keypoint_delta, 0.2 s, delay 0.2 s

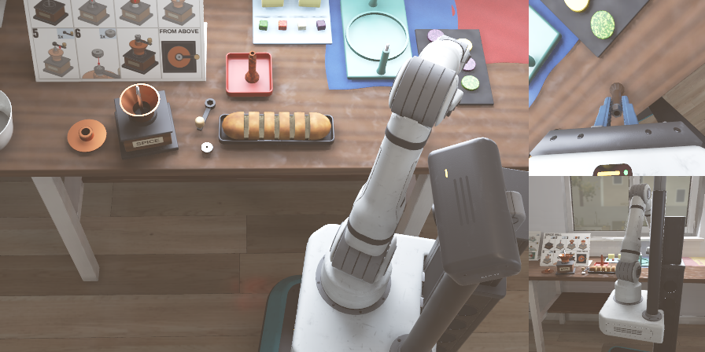R 410 1460 995, -1 100 0, 78 0 -63, 18. Base. Camera 1533, 2 87 49, 100 -2 0

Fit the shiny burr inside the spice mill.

R500466500514500489487500512 B500500500
